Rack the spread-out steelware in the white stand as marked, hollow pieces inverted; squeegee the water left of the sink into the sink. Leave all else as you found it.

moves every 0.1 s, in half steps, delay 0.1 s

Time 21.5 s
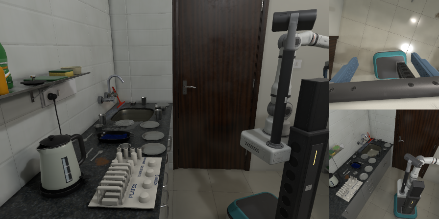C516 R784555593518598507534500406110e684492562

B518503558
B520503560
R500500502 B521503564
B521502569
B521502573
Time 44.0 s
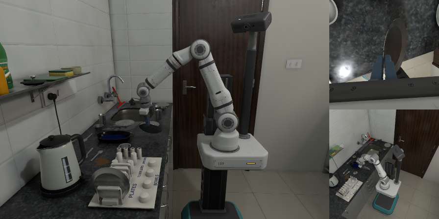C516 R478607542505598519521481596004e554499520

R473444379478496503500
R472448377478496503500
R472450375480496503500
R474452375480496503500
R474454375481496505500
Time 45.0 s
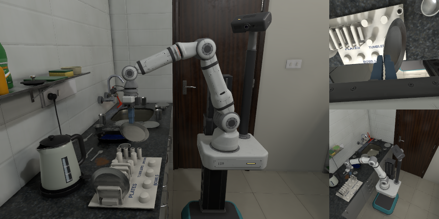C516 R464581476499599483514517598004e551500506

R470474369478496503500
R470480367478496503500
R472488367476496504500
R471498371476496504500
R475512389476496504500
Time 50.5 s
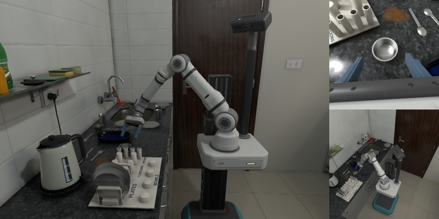C516 R450624533471571436409500541086e528518544

hold
hold
R495510487
R489522472
R481538457
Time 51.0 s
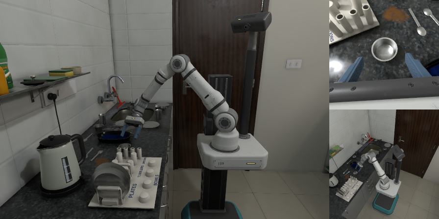C516 R449626531471571436409500541086e526519543

R477546450
R480546453
R485536465
R490524478
R495514487
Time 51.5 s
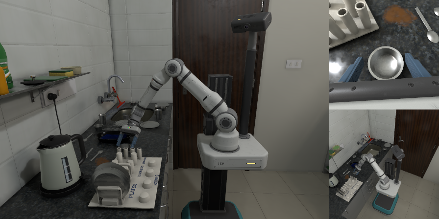C516 R445637520471571436409500541086e519525539

R498508492
hold
hold
R500498500500500498477
hold
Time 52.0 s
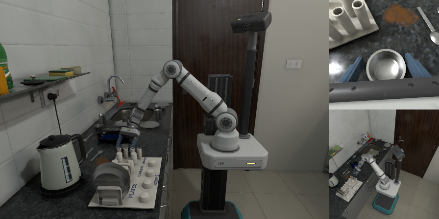C516 R444638519471571436409500541086e518525539

hold
hold
hold
hold
hold
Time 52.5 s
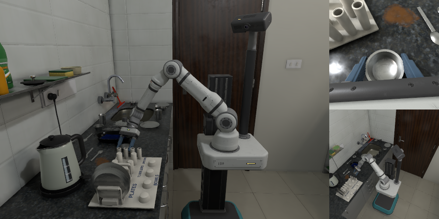C516 R444638519472571435409501541068e518526539

hold
hold
R500490502
R502482501502498500500
R505482505512496499500
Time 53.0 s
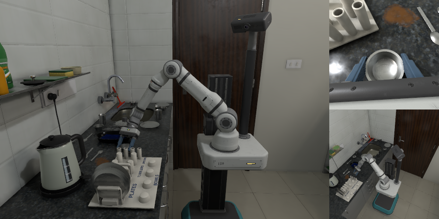C516 R444637519472571436409501541068e519524539

R510490508523494494500
R520498514537492491500
R526502521549490488500
R527504524554486487500
R527504526558486486500
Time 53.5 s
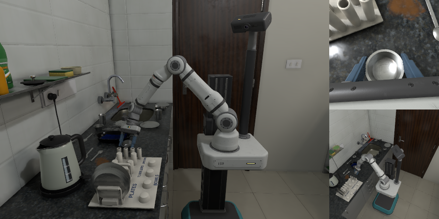C516 R449635523482589459406496533068e524517531

R527502526558486486500
R527500526558488486500
R527502526558488486500
R527502526558486486500
R529500526556486486500
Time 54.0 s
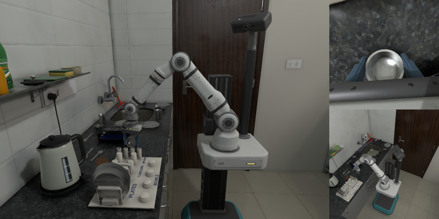C516 R456636530496600508402495518068e526515519

R527498524554488487500
R522498521547490489500
R516500517537492491500
R511504510523496494500
R505510505512498497500
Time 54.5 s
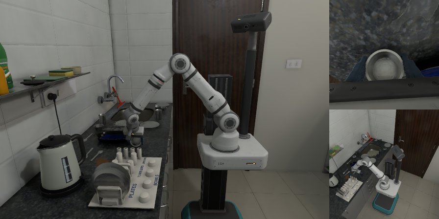C516 R462636536502588548400499507068e523517512

R502512501
R502508501
R500504500
R500502500
hold
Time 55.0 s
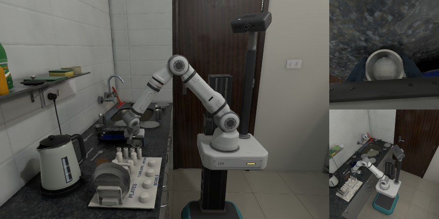C516 R462638536503586550400499506068e522518511

hold
R500500500500500500511
hold
hold
hold
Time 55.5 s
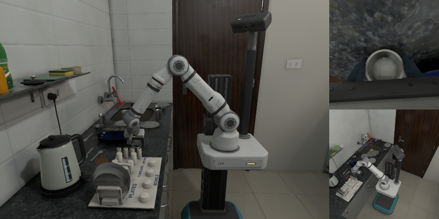C516 R462638536503586550400499506068e522518511

hold
hold
hold
hold
hold
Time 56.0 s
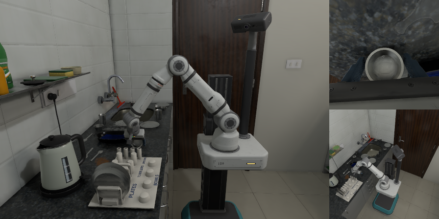C516 R462638536503586550400499506079e522518511

R500500500492500500500
R500500500480500501500
R502500501464500503500
R502500501451500504500
R500500502443500504500
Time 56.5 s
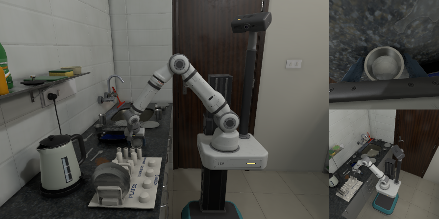C516 R463639536502594533400500506079e526515518

R500500500439500505500
R500500500439500505500
R500498500439500503500
R500498498437500503500
R500496498437500505500
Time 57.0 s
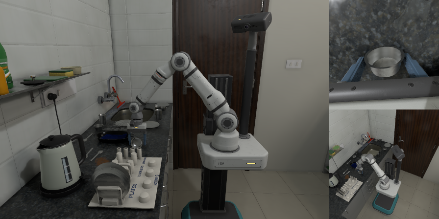C516 R463638536499598478400501507079e527516534

R500494498437500505500
R498492499437500505500
R498494500439500505500
R500494502448500505500
R500494502462500503500
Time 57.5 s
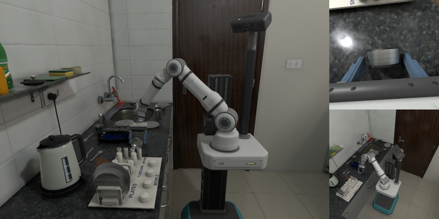C516 R462637536496571430400500507079e521528551

R500496500476500502479
hold
hold
R501500498500500500500
hold
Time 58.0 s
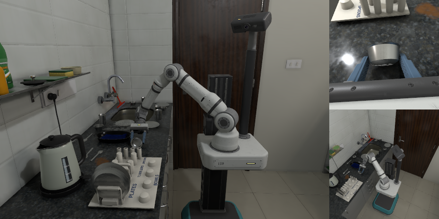C516 R462636536495559420400500507060e519532554

hold
hold
hold
R500486500500500500495
R501474498502498500500
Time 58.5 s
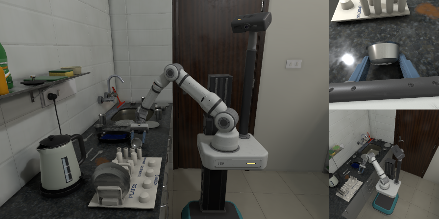C516 R462636536495559420400500507059e520531554

R503464489511496503500
R506458474522494507500
R511446452535490510500
R516440432546486513500
R520438413553486514500
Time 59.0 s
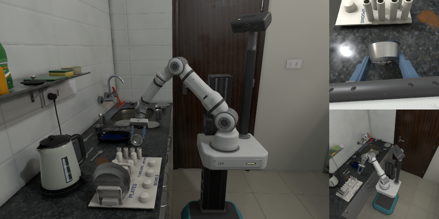C516 R464625529495574433400494500057e531514539

R524440404553486516500
R524446397551486514500
R523452393548486513500
R524462389546486513500
R526468387545486514500
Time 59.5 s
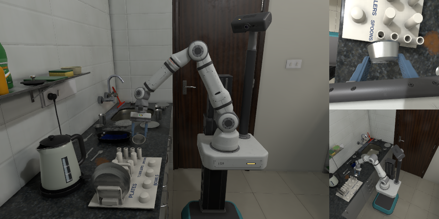C516 R471611502490596473403484482056e553499515

R525476385545486514500
R525484383546486513500
R527494382548486513500
R527504384549488515500
R526518387549486515500
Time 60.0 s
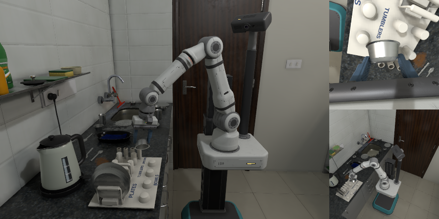C516 R478606471478596514409485462056e559499497

R522532390551486514500
R520550398553486516500
R519562409551486516500
R516566430545486514500
R511562452535488510500
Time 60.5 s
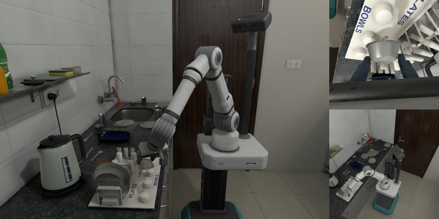C516 R484618444461576552416495445056e550515466

R506546474524492506500
R505528486514496505500
R501512496
hold
R500500500500500500500
